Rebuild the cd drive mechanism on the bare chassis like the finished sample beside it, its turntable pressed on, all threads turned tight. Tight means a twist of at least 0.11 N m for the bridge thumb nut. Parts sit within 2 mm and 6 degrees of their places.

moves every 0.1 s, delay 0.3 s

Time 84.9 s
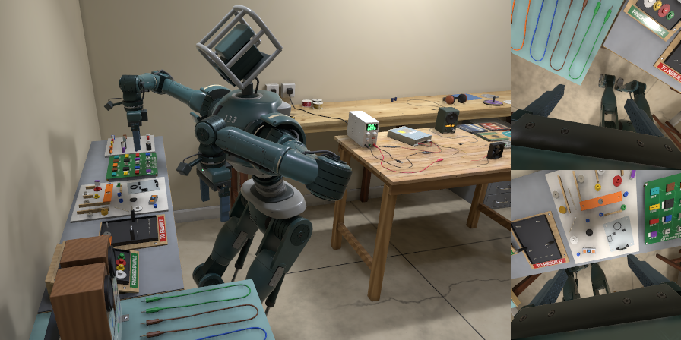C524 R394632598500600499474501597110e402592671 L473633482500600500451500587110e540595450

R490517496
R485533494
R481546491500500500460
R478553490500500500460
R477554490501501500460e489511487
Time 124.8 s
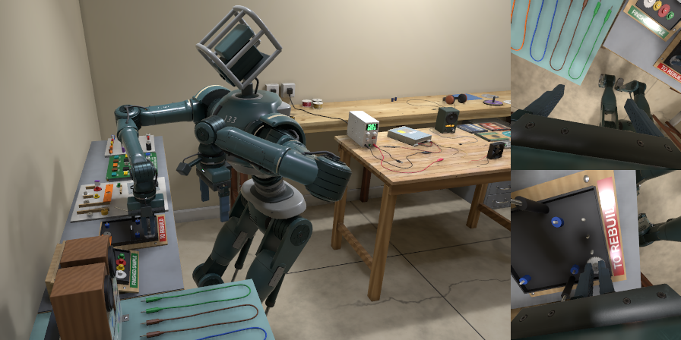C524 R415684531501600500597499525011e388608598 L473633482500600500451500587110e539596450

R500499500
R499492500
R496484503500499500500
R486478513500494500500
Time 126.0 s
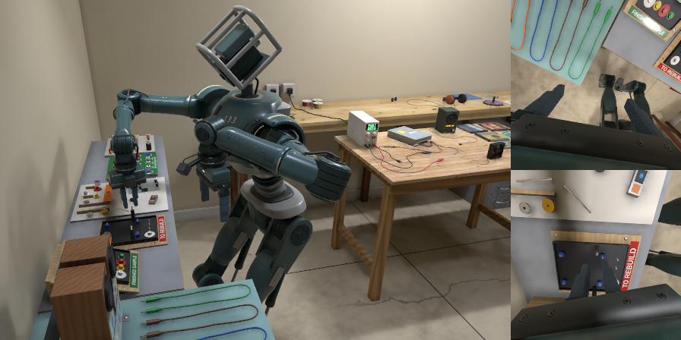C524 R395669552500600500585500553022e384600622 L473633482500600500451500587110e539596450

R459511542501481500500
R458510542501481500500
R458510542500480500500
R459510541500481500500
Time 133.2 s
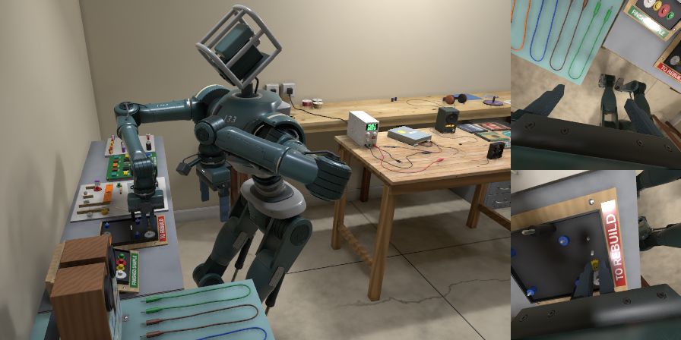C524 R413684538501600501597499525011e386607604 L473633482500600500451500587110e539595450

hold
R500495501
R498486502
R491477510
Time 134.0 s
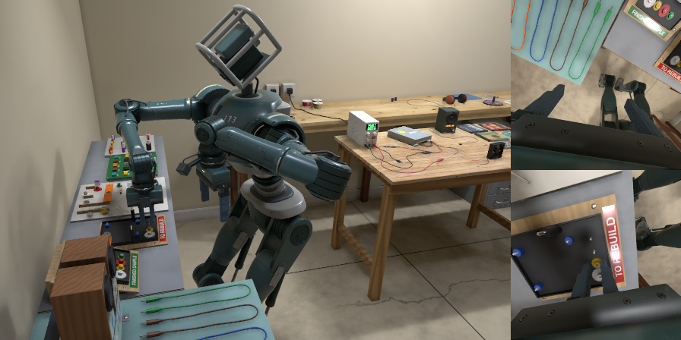C524 R412679540500600500597499525018e385604607 L473633482500600500451500587110e539595450

R459497545500498500500
R457506546
R457509546501499500500e509503543
R457509546501498501500e511501539
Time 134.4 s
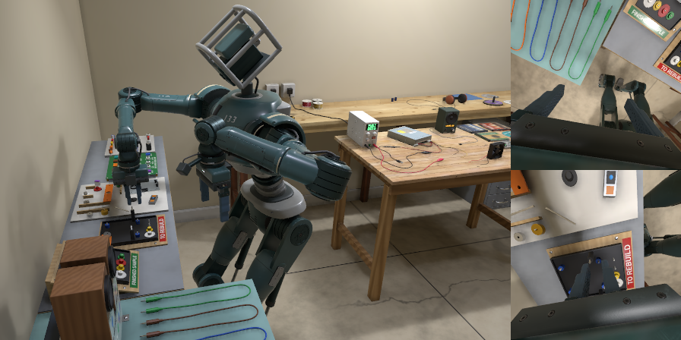C524 R397668556501600500597499526022e384599629 L473633482500600500451500587110e539595450

R457508546
R457508547500499500500
R457509547500498500500
R457509546
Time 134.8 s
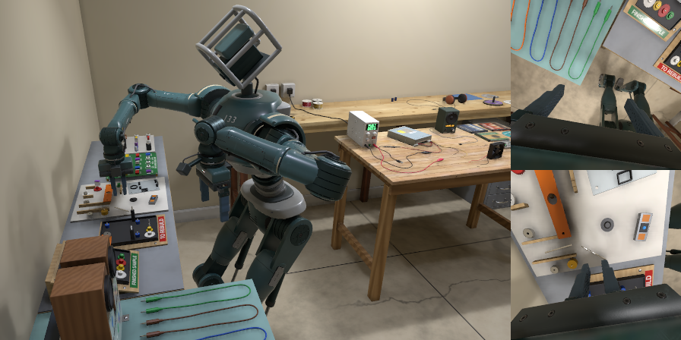C524 R378671576501600500596499529022e388600649 L473633482500600500451500587110e539595450

R457508546501498500500
R461508542
R467508535500499501500e504501506
R477509525500499501500
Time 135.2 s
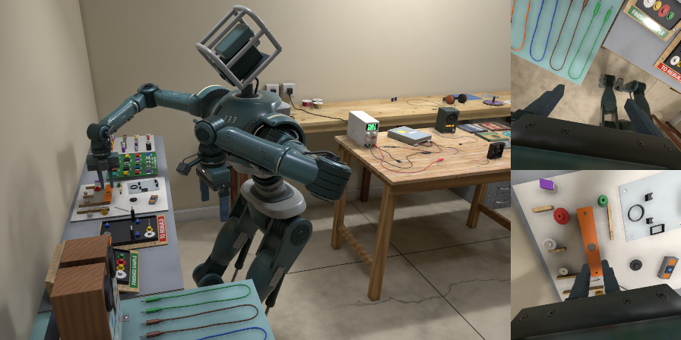C524 R359675597501600499595499531022e393603661 L473633482500600500451500587110e539595450

R487510514
R495510505
hold
hold
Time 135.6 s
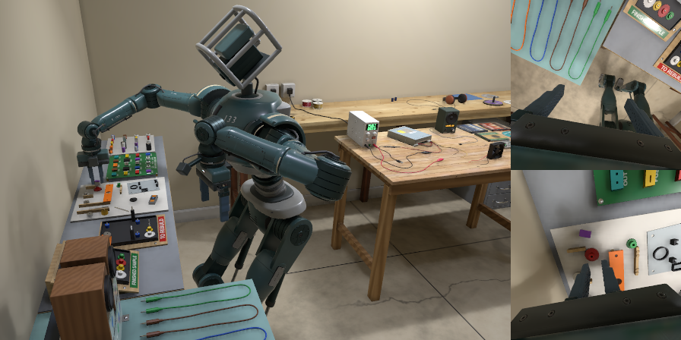C524 R345679612501600500595499532022e395604664 L473633482500600500451500587110e539595450

R500500499
hold
hold
hold
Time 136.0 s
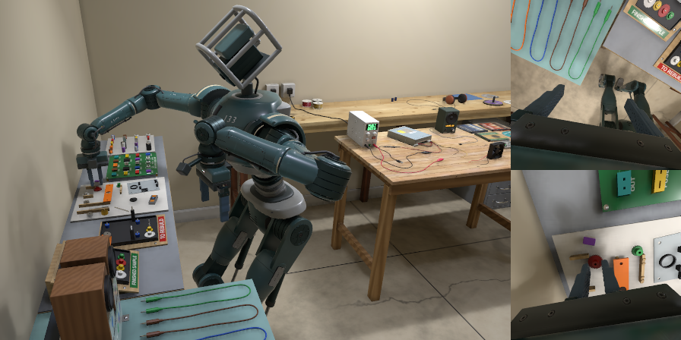C524 R344681613501600500595499532022e395605664 L473633482500600500451500587110e539595450

hold
R500504500
R500508500
R500509500
R500508500
R500505500
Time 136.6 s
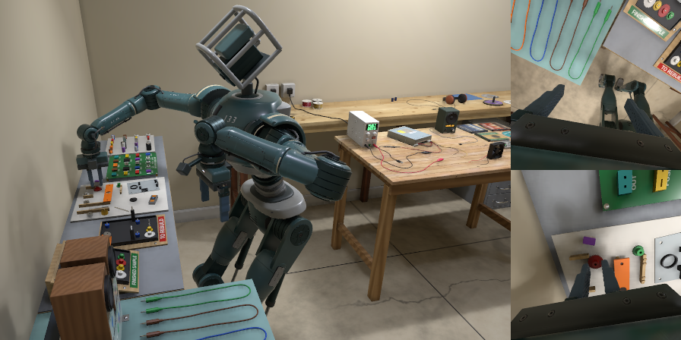C524 R344683613501600500595499532022e395606664 L473633482500600500451500587110e539595450

R500503500
hold
hold
R500500500500500500487
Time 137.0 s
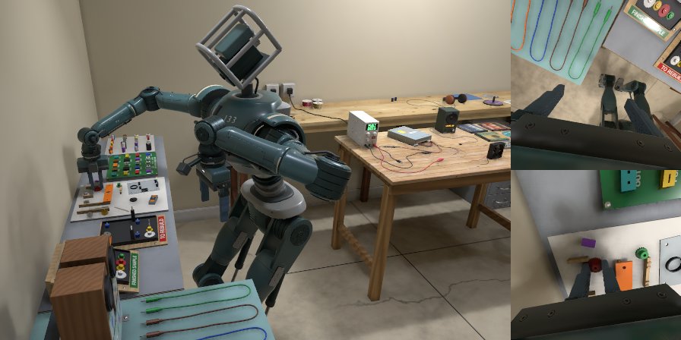C524 R344685613501600500595499532022e394607663 L473633482500600500451500587110e539595450

hold
hold
hold
hold
R500500500500500500497
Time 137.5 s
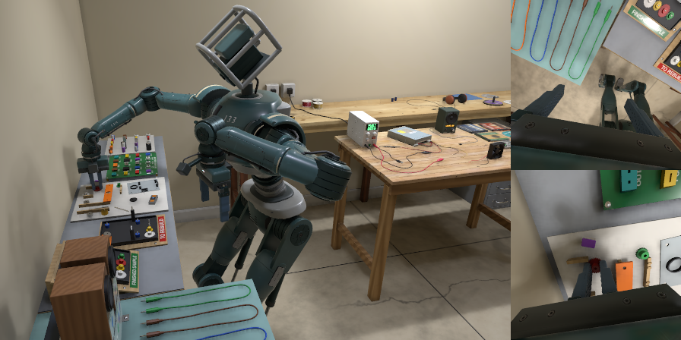C524 R344686613501600500595499532011e394607663 L473633482500600500451500587110e539595450

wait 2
R500490499
R503481497
R512480488
R522483478500501500500
R533486466
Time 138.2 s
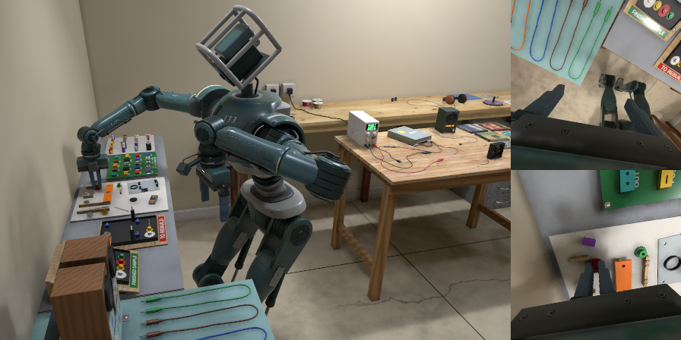C524 R344683613501600500595499532011e394606663 L473633482500600500451500587110e539595450

R541489458500502500500e494493489
R544490455e491492483
R545490455500501499500
R545490455500502499500
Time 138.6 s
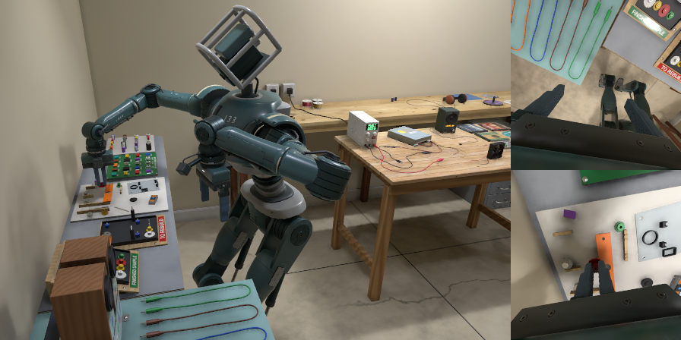C524 R355676602501600500595500532011e395604664 L473633482500600500451500587110e539595450

R544490455
R544490455500502500500e487492464
R545490455e488492459
R544491455499502499500e490494457
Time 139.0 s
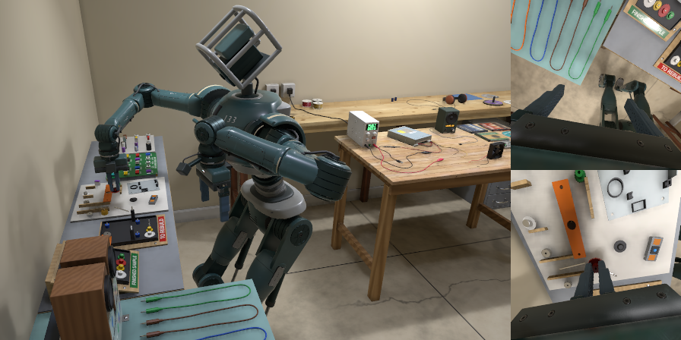C524 R375671582500600501596499529011e390601655 L473633482500600500451500587110e539595450

R543493456499502499500e493495453
R541503459e496499450
R537516463500501500500
R530524469
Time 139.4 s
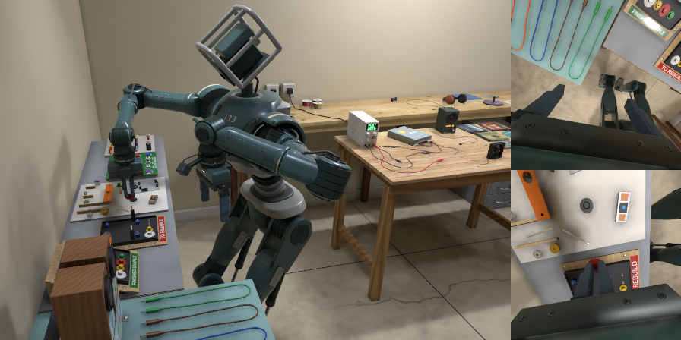C524 R394667562501600500596499526011e385598638 L473633482500600500451500587110e539595450

R524525476
R515521485499501500500
R507515493
R502508498
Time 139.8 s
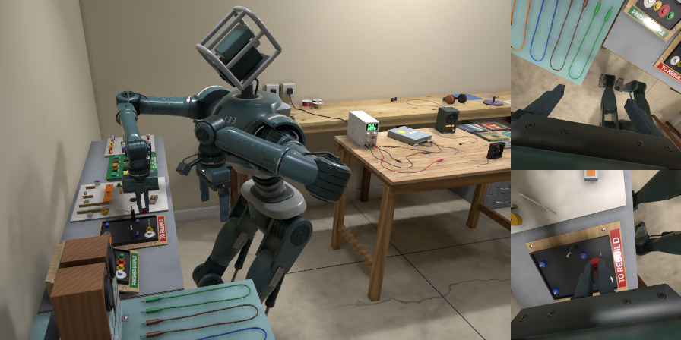C524 R409674547501600501597499525011e384600617 L473633482500600500451500587110e539596450

R500503500
hold
hold
hold
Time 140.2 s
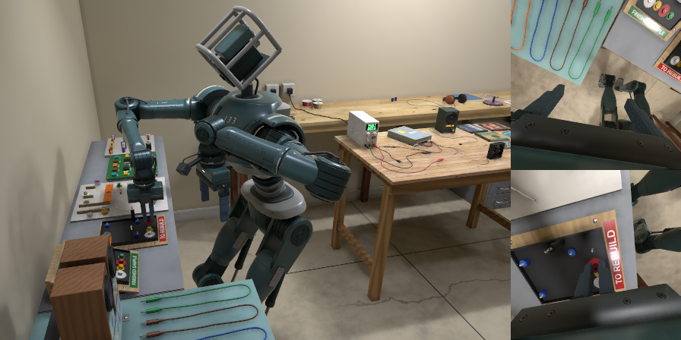C524 R412680544501600500597499524011e384604611 L473633482500600500451500587110e539596450

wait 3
R500501500
R500503500
R500504500
R500505500
R500505500
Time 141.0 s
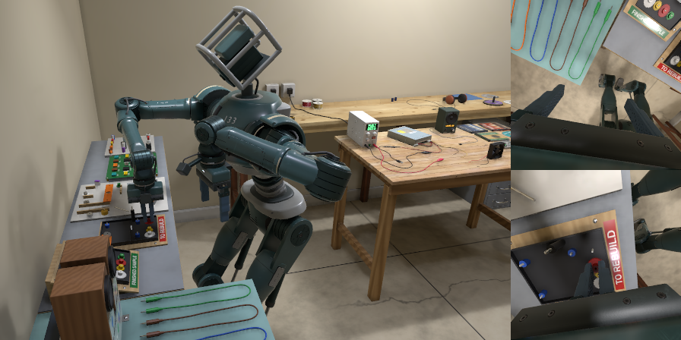C524 R412680544501600500597499524011e384605611 L473633482500600500451500587110e539596450

R500505500
R500505500
R500505500
R500505500
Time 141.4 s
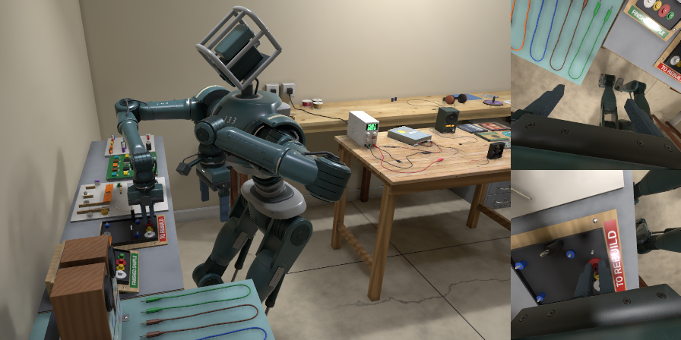C524 R412682544501600500597499524011e384606611 L473633482500600500451500587110e539596450

R500504500
hold
hold
R500501500500500500507
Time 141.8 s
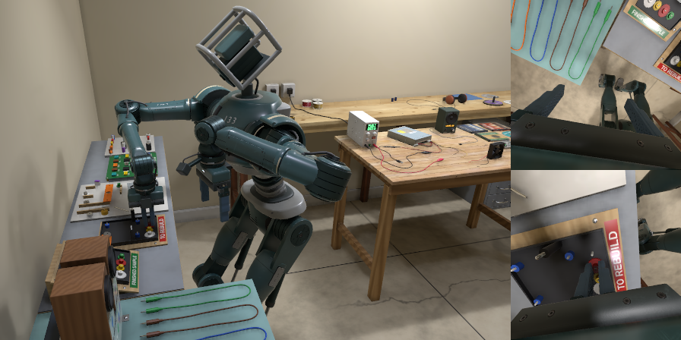C524 R412684544501600500597499524011e384607610 L473633482500600500451500587110e539596450

hold
hold
hold
R500498500
R499490501500499500500
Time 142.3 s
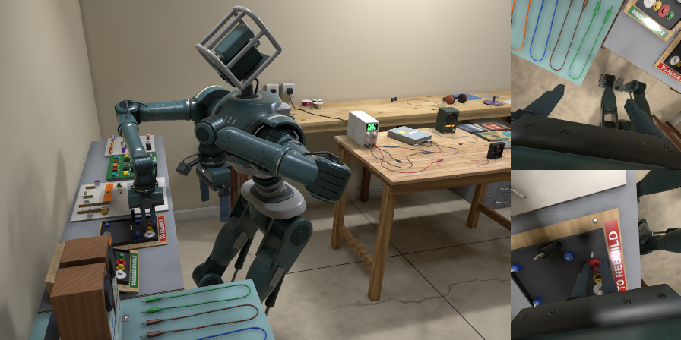C524 R412685544501600500597499524018e384607610 L473633482500600500451500587110e539596450

R496481505500498500500
R488475519500492500500
R479474533500486500504
R471481544501482500500e499485554
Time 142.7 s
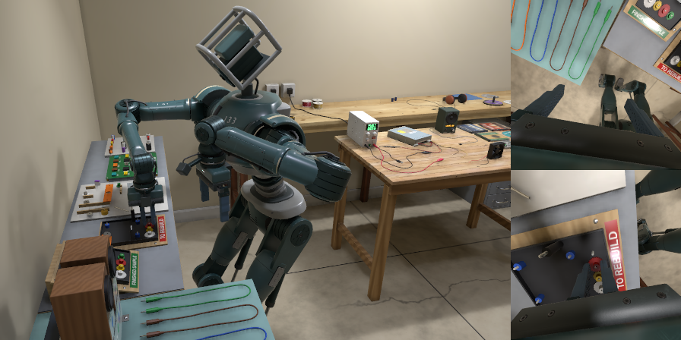C524 R412682545501600500597499525018e384606611 L473633482500600500451500587110e539596450

R467490551501479500500e504491560
R466499554500477500500e510498560
R466504554500477500500e514503558
R465505554501477500500
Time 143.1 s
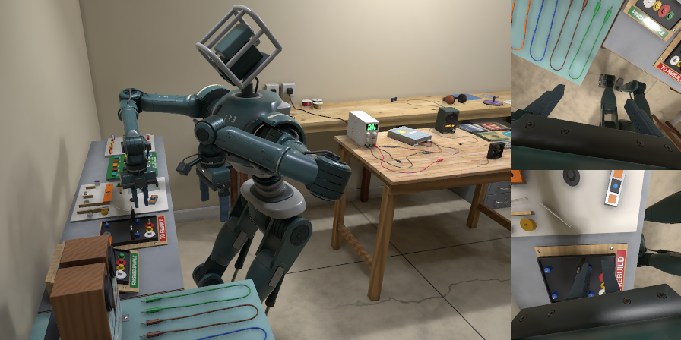C524 R401672560500600500589500546022e384600627 L473633482500600500451500587110e539595450

R465506554501477500500
R466507554501477500500
R466505554501476500500
R466505554500476500500
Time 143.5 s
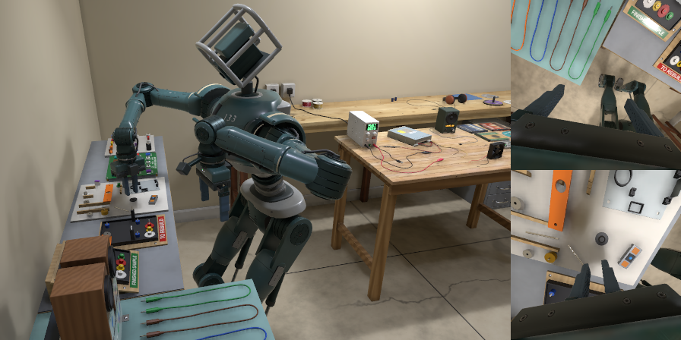C524 R386674584500600500568500573022e390600654 L473633482500600500451500587110e539595450

R467505552500477500500
R471506545501480500500
R476507536501484500500
R485509523500490501500
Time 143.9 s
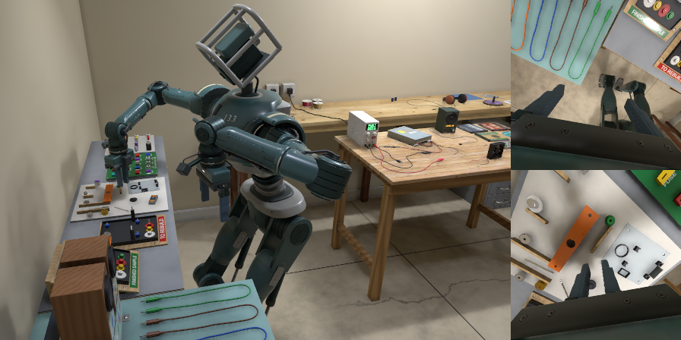C524 R372676607501600499539500592022e400603672 L473633482500600500451500587110e540595450

R493510511500495501500
R498507504
R499503500
hold
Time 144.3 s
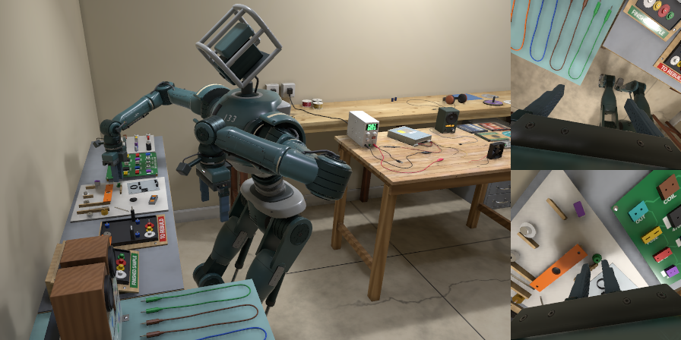C524 R363680621501600499520500598022e406605679 L473633482500600500451500587110e539595450

hold
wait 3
R501504500
R501507500
R500508500
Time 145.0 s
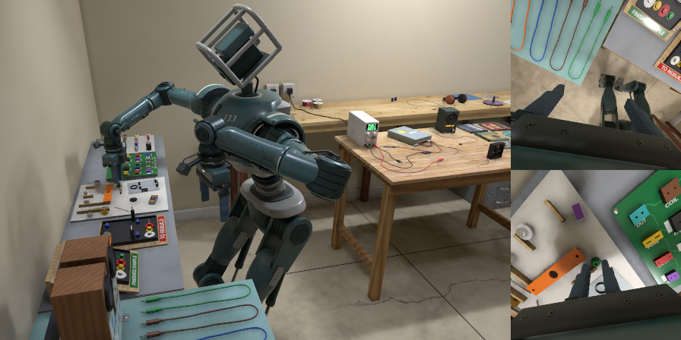C524 R363681621500600500519500598022e406605678 L473633482500600500451500587110e539595450

R499507500
R500504500
R500502500
hold
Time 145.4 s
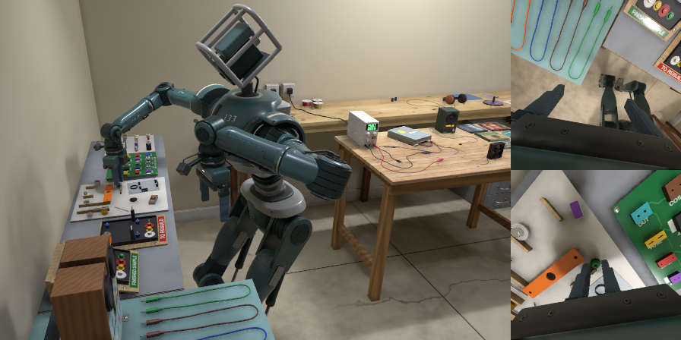C524 R363684621500600500519500598022e406606678 L473633482500600500451500587110e539595450

hold
R500500500500500500487
hold
hold
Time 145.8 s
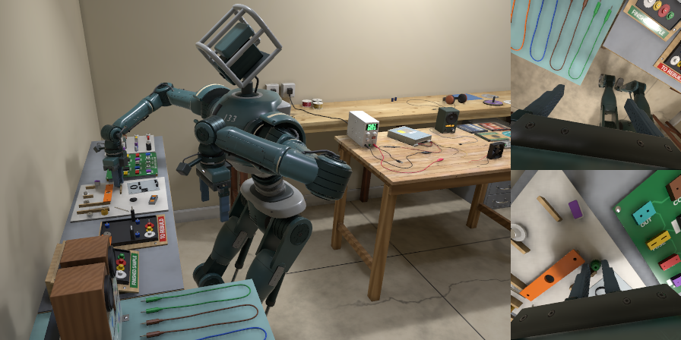C524 R363685621500600500519500598022e406606678 L473633482500600500451500587110e539595450

hold
hold
R501500500500500500497
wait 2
R501491500
R503483497
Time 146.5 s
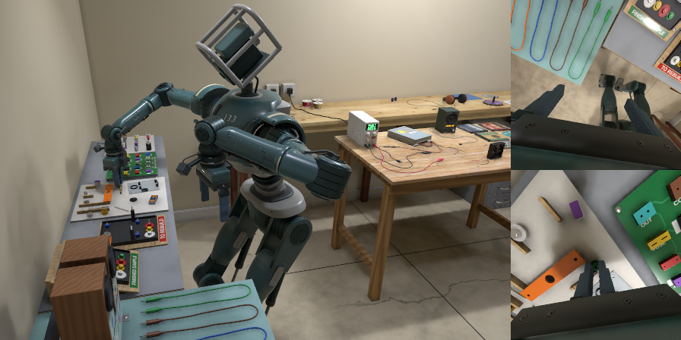C524 R363685621500600500519500598011e406606678 L473633482500600500451500587110e539595450

R509482487500503500500
R516487476500506500500
R524492462500509500500e486494484 Le500501500
R531496452500511499500e479494475
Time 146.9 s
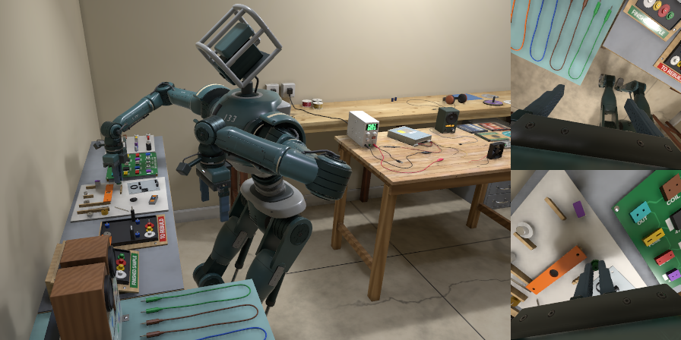C524 R364680620500600500520500598011e406605679 L473633482500600500451500587110e539595450

R534498449500513500500e477494470
R535499449500513500500
R534499448500513500500
R535499448500513499500
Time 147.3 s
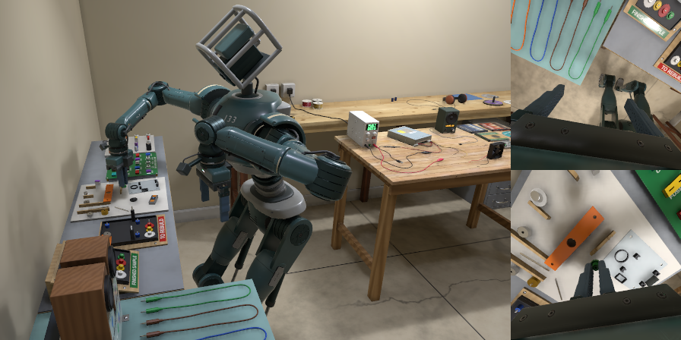C524 R375677603500600500534500594011e401603672 L473633482500600500451500587110e539595450

R535499448499513499500
R535499449499513500500e483497447
R534499449500513500500 Le501499500
R533498451500513500500
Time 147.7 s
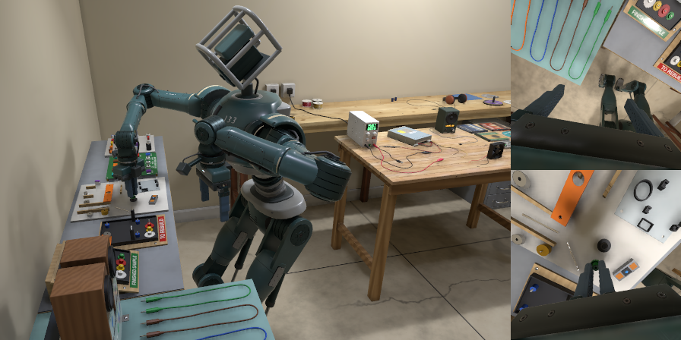C524 R390677580501600501551499586011e390602655 L473633482500600500451500587110e539595450

R529500457499511500500
R523503466499509500500
R514506478499506500500
R507508489
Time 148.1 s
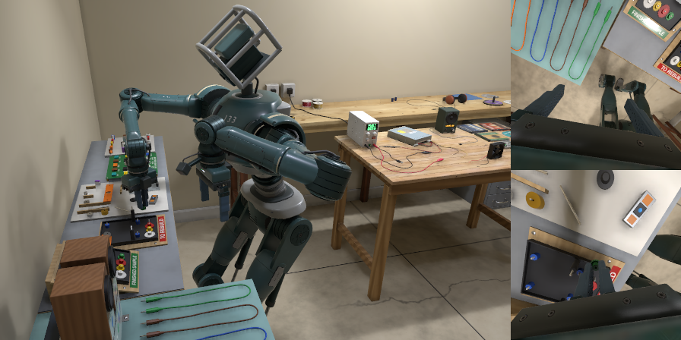C524 R405676558500600501566499575011e384600629 L473633482500600500451500587110e539595450

R502506497
R500503500
hold
hold
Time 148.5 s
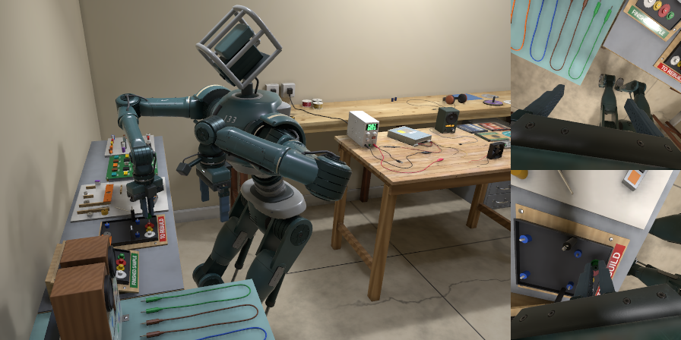C524 R410679550500600501572499570011e384603617 L473633482500600500451500587110e539595450

R500500500
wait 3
R500501500
R500503500
R500504500
R500505500
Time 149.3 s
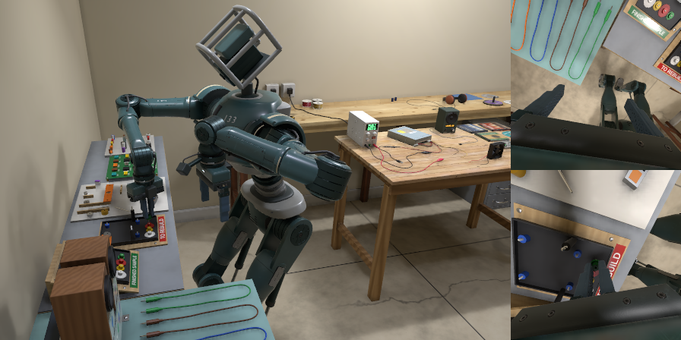C524 R410679550500600500572500570011e384603617 L473633482500600500451500587110e539595450

R500505501
R500505501
R500505500
R500505500
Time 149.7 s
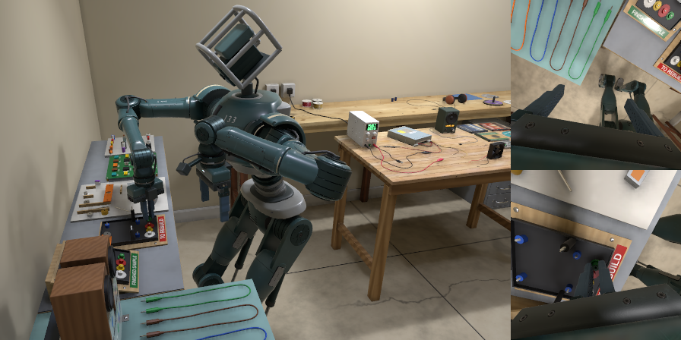C524 R410681550500600500571500570011e384604617 L473633482500600500451500587110e539595450

R500505500
R500504500
hold
hold
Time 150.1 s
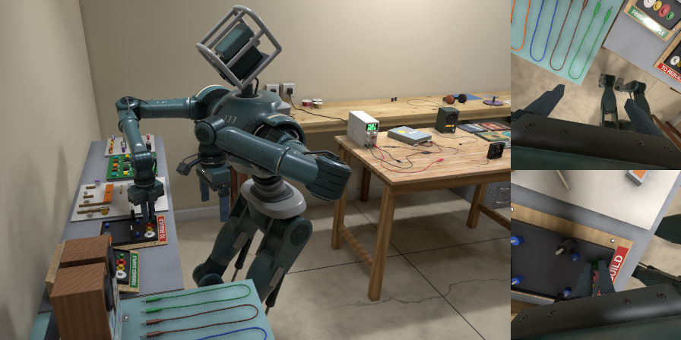C524 R410683550500600500572500570011e384605616 L473633482500600500451500587110e539595450

R500501500500500499507
hold
hold
hold
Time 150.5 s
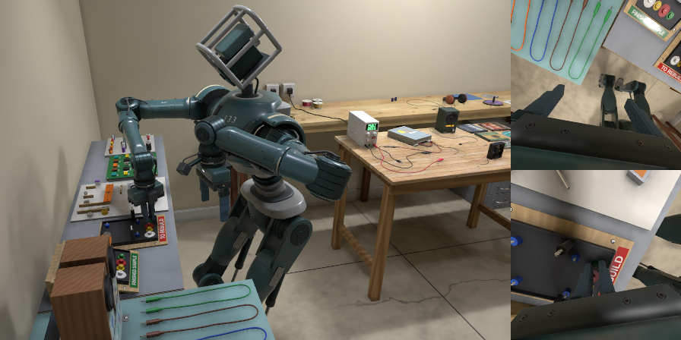C524 R410684550500600500571500570012e384606616 L473633482500600500451500587110e539595450

R500495501500501501500
R500486501500502501500
R499482507500510500500
R498486517500523499500
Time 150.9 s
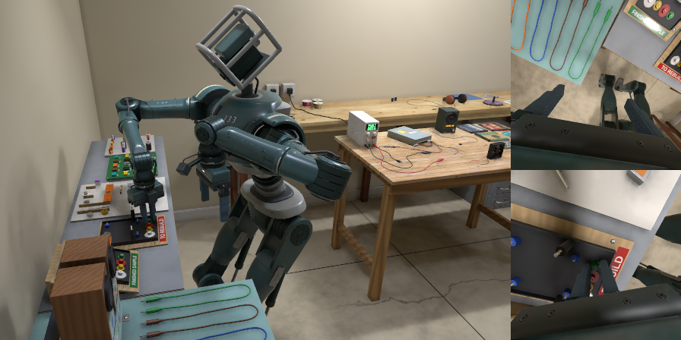C524 R410684550501600500572499570018e384606617 L473633482500600500451500587110e539595450

R497492524500533500494
R496496527500537500500
R496499528500539500500
R497500529500539500500e503498531
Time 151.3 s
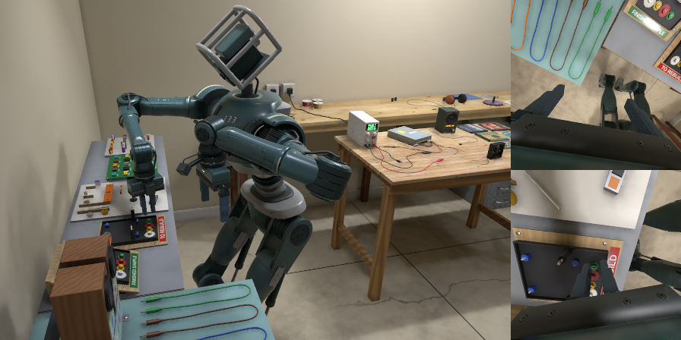C524 R410678555501600500586499551017e383603621 L473633482500600500451500587110e539595450

R497499529500539500500
R496499528500539500500
R496500528501539499500
R496499529500538499500
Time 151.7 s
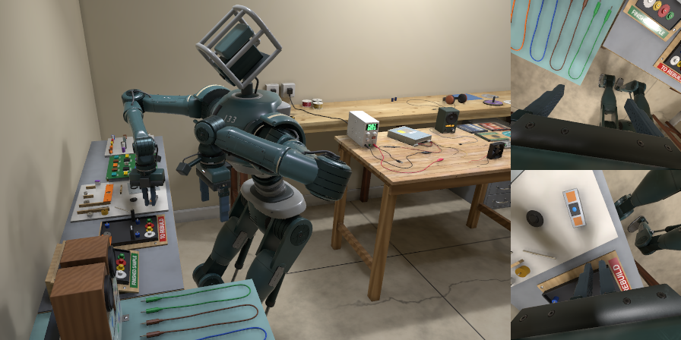C524 R408677568500600499600500495012e384603635 L473633482500600500451500587110e539595450

R496499529500538500500
R496499528500539500500e513501531
R496499528501539500500e515499530
R496499529501539500500e517501532
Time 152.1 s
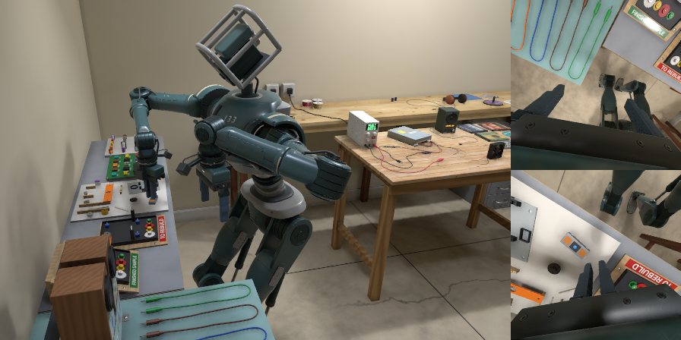C524 R406676580501600499580499440012e388604649 L473633482500600500451500587110e539595450

R497499529500538500500e520502533
R497499528500538500500
R496499528500539500500
R496499529501539500500
